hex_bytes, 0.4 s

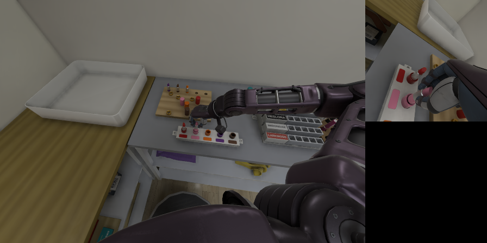R 59 449 303, -2 100 2, -88 -3 47, 9, tips 13 29 104, 20 50 105, 5 50 105, -9 35 47, -18 35 43. Head -14 54. Camera 528, 0 81 58, 100 0 0

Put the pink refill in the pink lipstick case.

8067FF884800800800FFF800800800800800800800800800800800800800800800800800
